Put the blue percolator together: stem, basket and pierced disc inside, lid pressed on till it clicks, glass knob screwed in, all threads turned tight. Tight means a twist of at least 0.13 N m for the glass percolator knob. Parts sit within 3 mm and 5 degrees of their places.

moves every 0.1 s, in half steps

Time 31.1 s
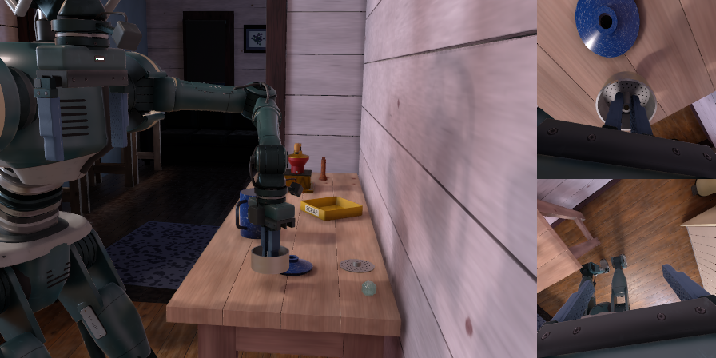C512 R444528418499600500462500407110e375465390 L503600521500600500558500418013e495521588

L488456604
L490458601
L490460601
L490462601
L490462603
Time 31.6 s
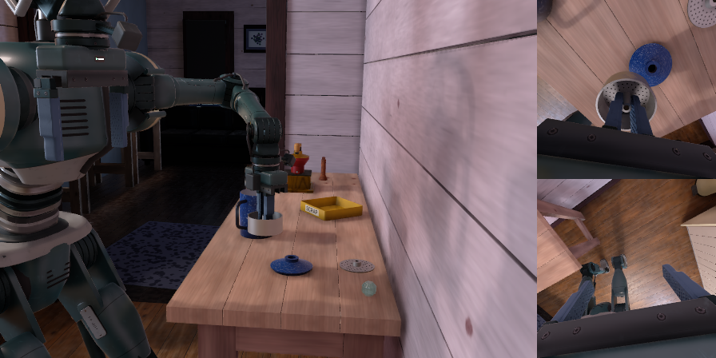C512 R444528418499600500462500407110e375465390 L500589549500600500558500418013e476515614

L490462605
L488464606
L488466604
L490468603
L490468603e402512530
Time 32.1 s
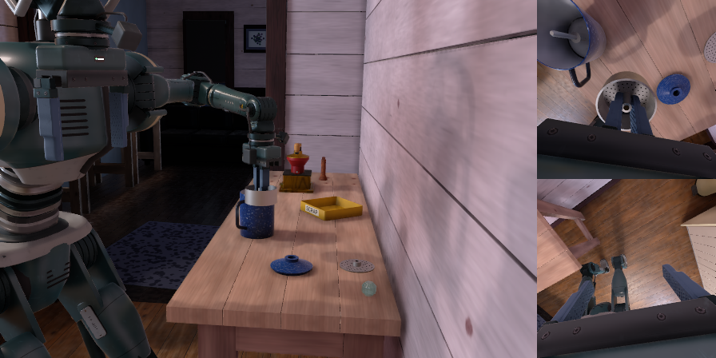C512 R444528418499600500462500407110e375465390 L497579578500600500558500418013e448515630

L489470608502498500500e408520521
L489476608
L490484603
L490492593
L494504566
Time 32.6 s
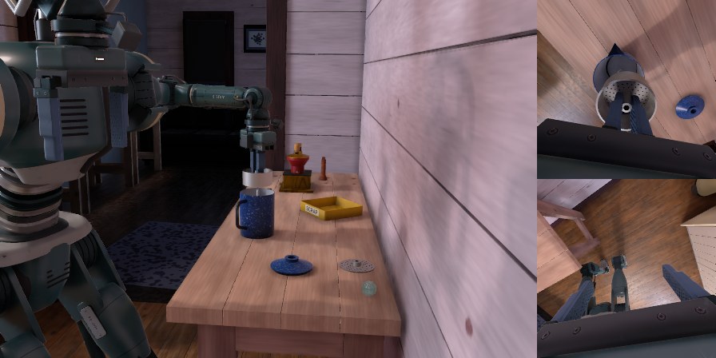C512 R444528418499600500462500407110e375465390 L494575605500600500559500419013e426519634

L497512537
L499510516
hold
L500500500
hold
L502502500
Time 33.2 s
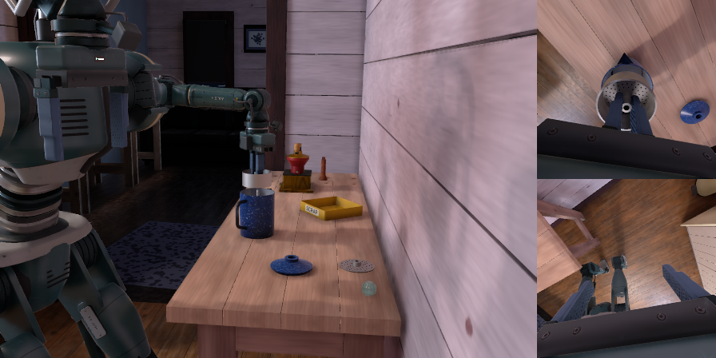C512 R444528418499600500462500407110e375465390 L493576609500600501558501419013e423518634

L504508499
L504516497
L504518497
L502518500e500508500
L500520500
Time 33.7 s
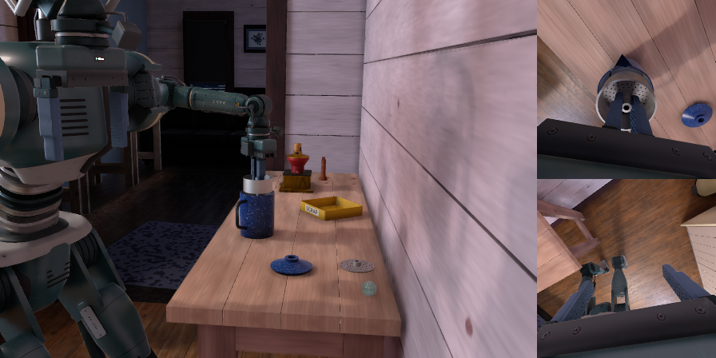C512 R444528418499600500462500407110e375465390 L494581608500600501558501419013e424519634

L500524500
L498536500
L498546500
L498550500
L500546500
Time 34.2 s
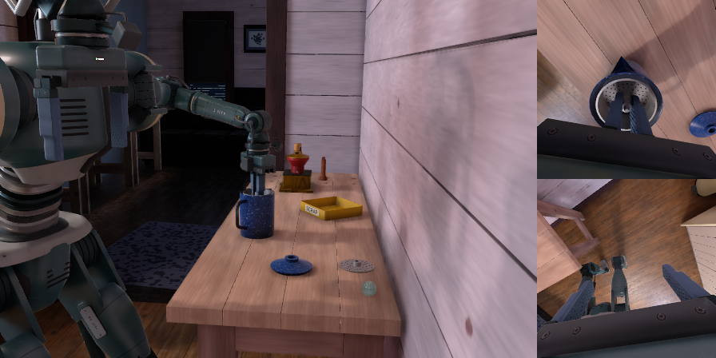C512 R444528418499600500462500407110e375465390 L493592609499600501558501419013e426518634

L500534498
L500522500e502508500
Le498506500
L500502500
hold
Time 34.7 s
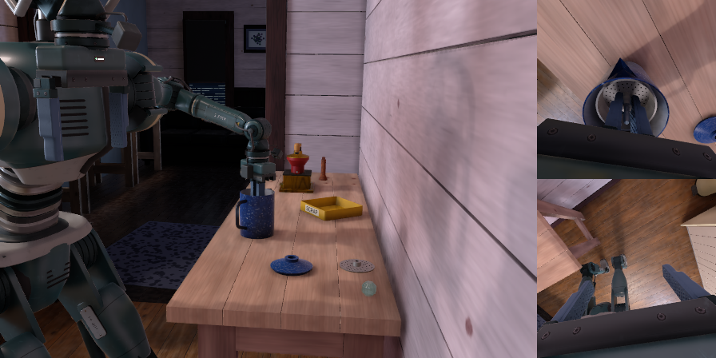C512 R444528418499600500462500407110e375465390 L494596608500600501558501419013e427518634

hold
L500502500498500500516
hold
L500500500
hold
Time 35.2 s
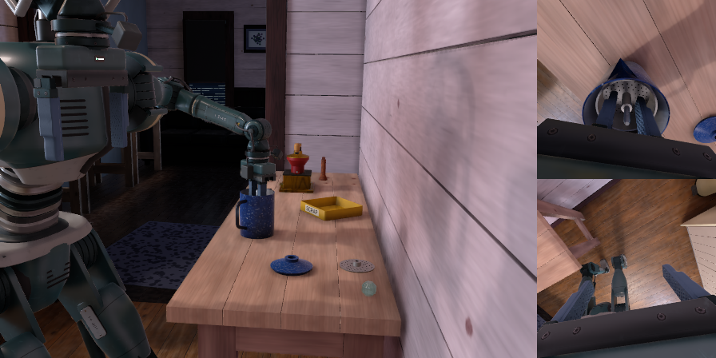C512 R444528418499600500462500407110e375465390 L493597608499600500558500419029e427518634

L500490500
L500476500
L500456500
L500436500
L503434495500502500509e494506499
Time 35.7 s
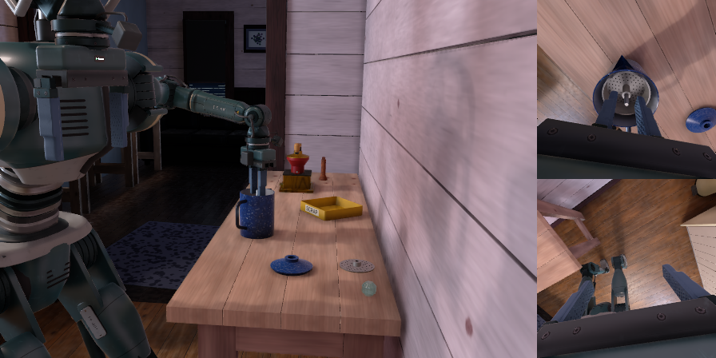C512 R444528418499600500462500407110e375465390 L494585608500600500558500419029e425518634

L510448488
L528466473500504500500
L548484453500506500500
L564498438500504500500
L571510430500506500500
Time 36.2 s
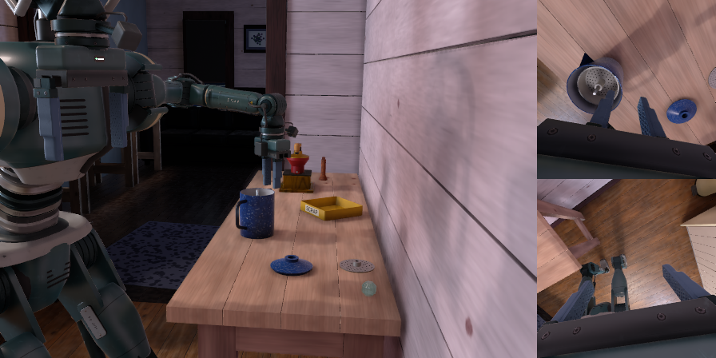C512 R444528418499600500462500407110e375465390 L505579597500600500555500416038e437517633

L570516428500506500500
L572520428500506500500
L571522430500506500500
L571524430500506498500
L571528430500506498500e588492446
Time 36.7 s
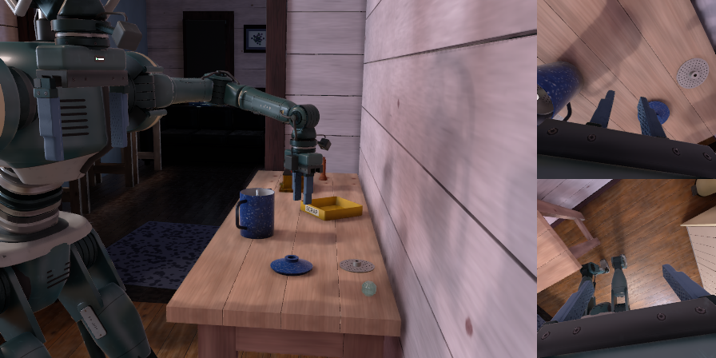C512 R444528418499600500462500407110e375465390 L525586578500600500550500413038e464514623

L569530431500508500500e586494438
L569532431500508500500e579500433
L567534433500506498500e572506428
L567536433500506498500
L566540435500506498500
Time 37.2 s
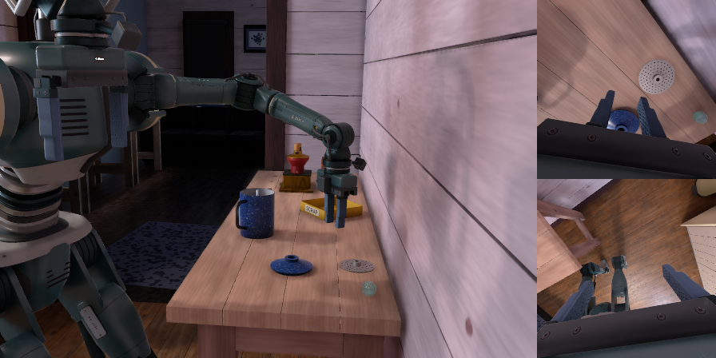C512 R444528418499600500462500407110e375465390 L544596559499600501544501410038e486515603

L562544440500506498500
L557548445
L543544458500504500500
L524536475
L511524492
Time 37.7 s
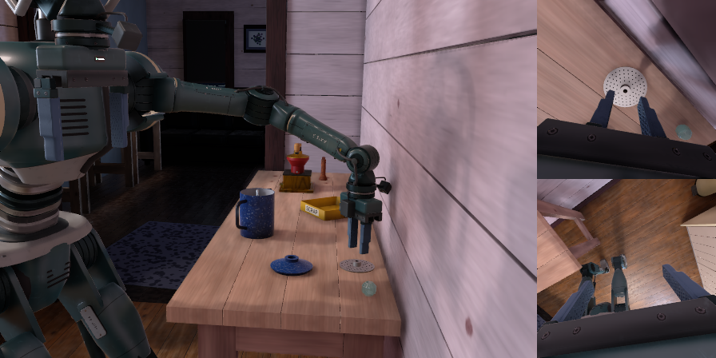C512 R444528418499600500462500407110e375465390 L555607548499600501541501409038e496523583

L504510499
hold
L500500500
hold
L498508502
L496518503
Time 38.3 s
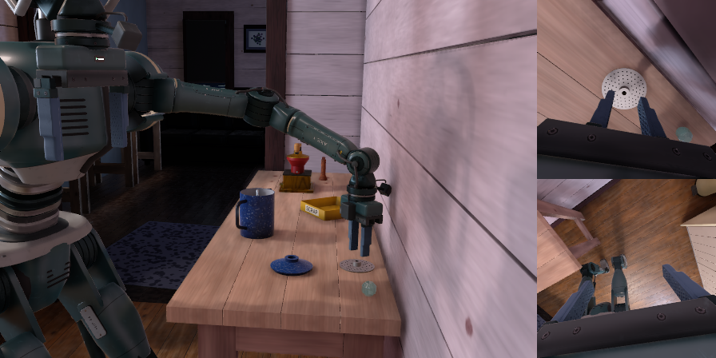C512 R444528418499600500462500407110e375465390 L556608548500600500541501409038e496524583

L496526503
L498526502
L500524502
L500520500
L500512500
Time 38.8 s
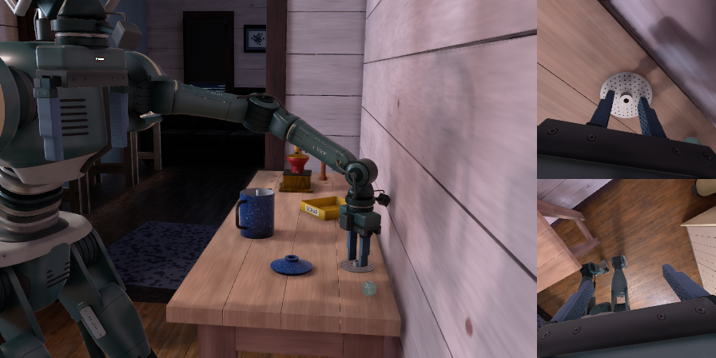C512 R444528418499600500462500407110e375465390 L555615548500600500541501409038e496527581

L500504500
hold
L500500500500498500462
hold
hold
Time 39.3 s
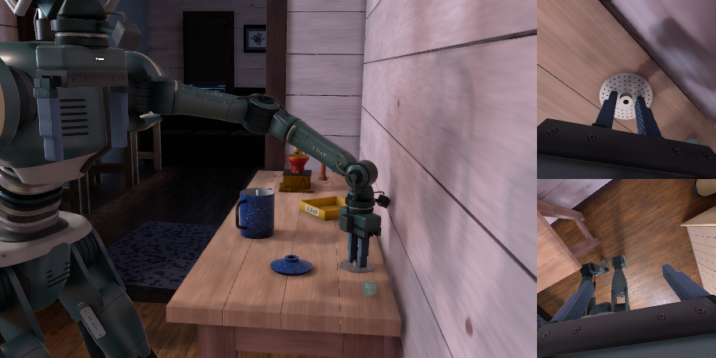C512 R444528418499600500462500407110e375465390 L555615548500600500542501409025e496528581

hold
hold
hold
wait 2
L496484503
L491466508
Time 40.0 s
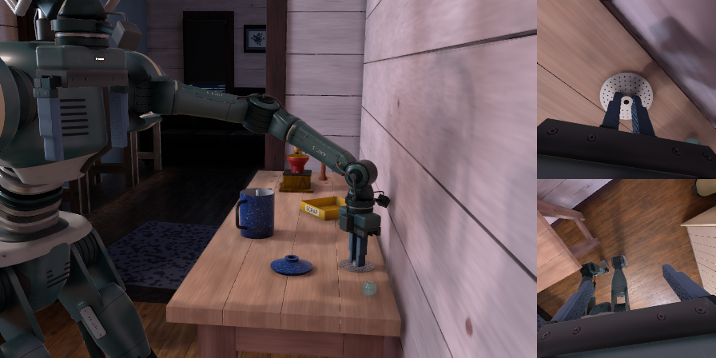C512 R444528418499600500462500407110e375465390 L555614548500600500542501409017e496527582

L476450525
L457442542
L443440557
L436442564500502500500
L433448567
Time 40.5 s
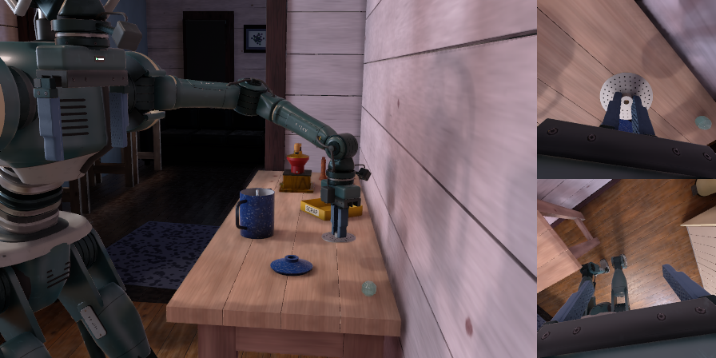C512 R444528418499600500462500407110e375465390 L543599560501600500541500409017e487517602

L431452567
L431456567
L431458569
L429460570
L429462570
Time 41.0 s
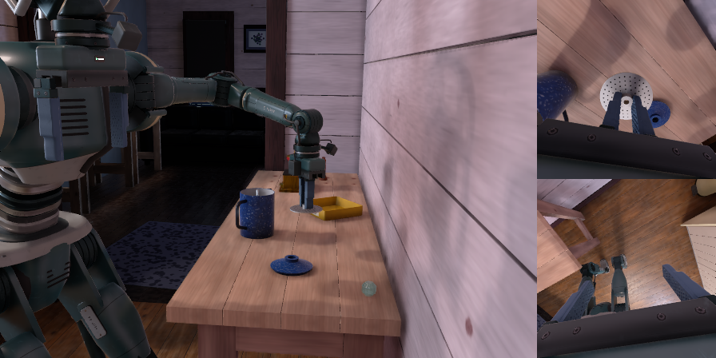C512 R444528418499600500462500407110e375465390 L524587579500600500541500409017e465514622

L428464572
L428468572500502502500
L428470574e396516533
L428476572e399524524
L431486567
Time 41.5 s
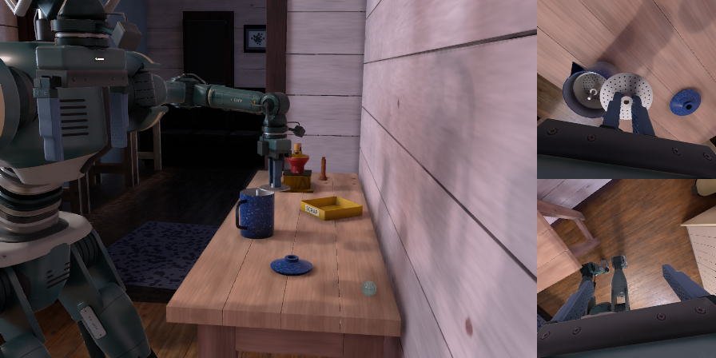C512 R444528418499600500462500407110e375465390 L504578598500600500540500408017e437518633

L438494562
L455506545
L474516525500500500500
L490514510
hold
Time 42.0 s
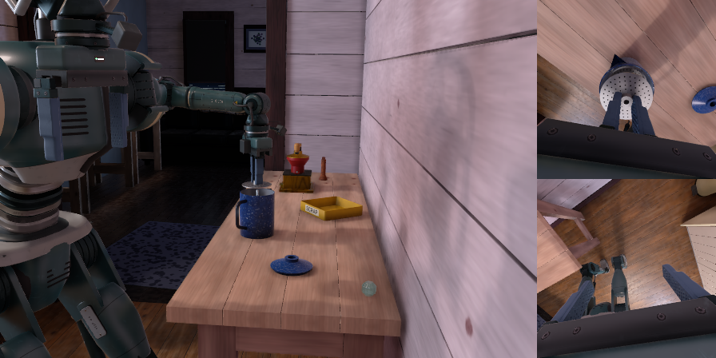C512 R444528418499600500462500407110e375465390 L493579608500600500540500408017e423519634

hold
hold
L502510500
L504518501
L504520501
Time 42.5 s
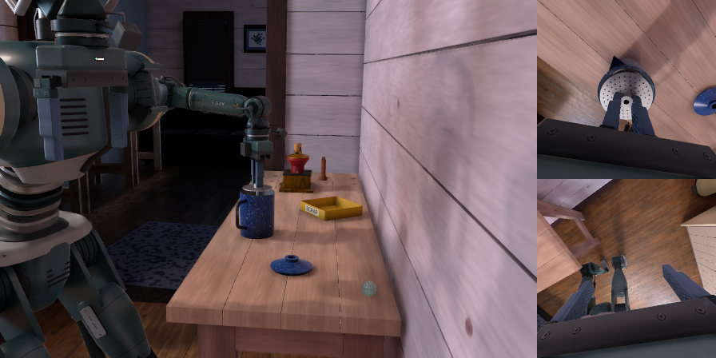C512 R444528418499600500462500407110e375465390 L494582609500600500540500408017e424519634

L502520500
L500524498
L498528500e502504500
L498528500e502504500
L500522500e504504499
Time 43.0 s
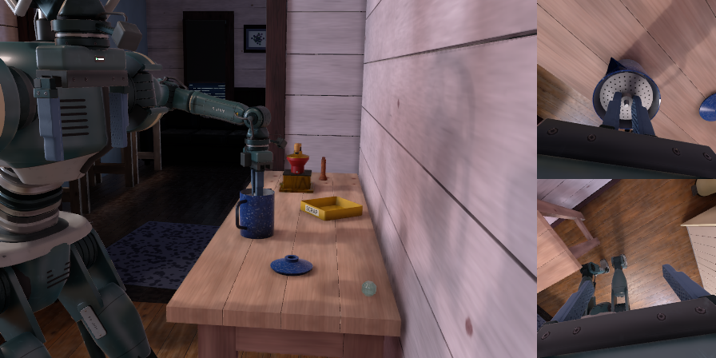C512 R444528418499600500462500407110e375465390 L493589609500600500540500408017e424519634

L500512500
hold
hold
L500500500
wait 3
L500500500500500500516
hold
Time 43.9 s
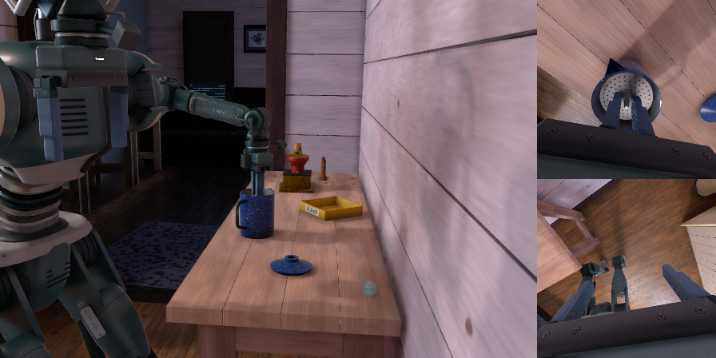C512 R444528418499600500462500407110e375465390 L493589609500600500540500408018e425519634

hold
hold
L500494500
L500478500
L499462496500500500518
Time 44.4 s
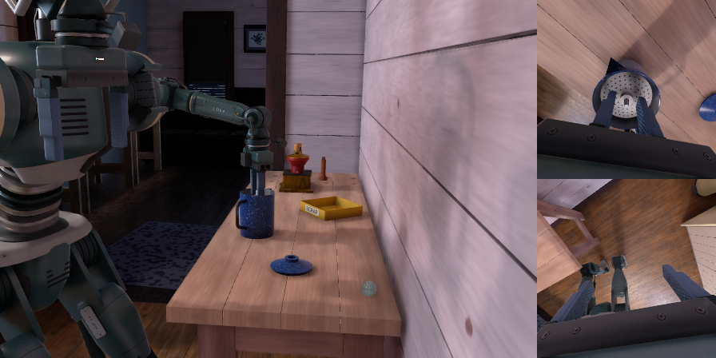C512 R444528418499600500462500407110e375465390 L493587609500600500540500408033e424519634

L502454489
L509458470
L522474439
L531494415
L535510400
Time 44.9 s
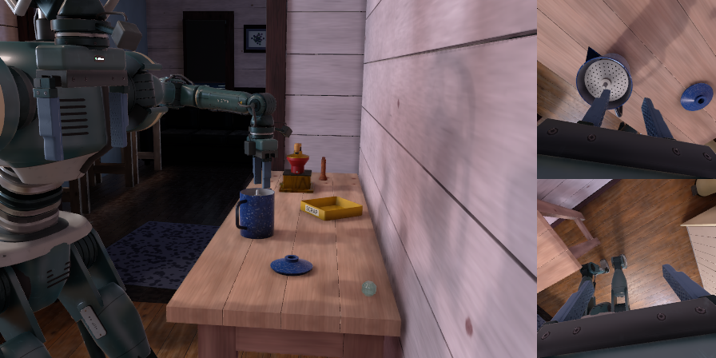C512 R444528418499600500462500407110e375465390 L498579596500600500540500408051e433517634

L534518396
L533524401
L533530401
L535534398
L535538400e604492443
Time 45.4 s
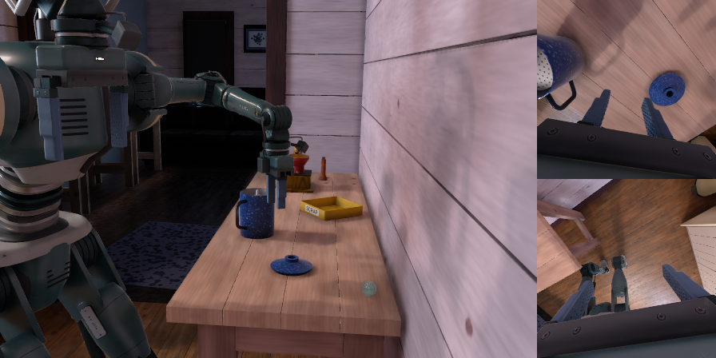C512 R444528418499600500462500407110e375465390 L507586568500600501540501408051e461515625

L533542403e596494436
L532546409e587500432
L528552418
L523550433
L515542459
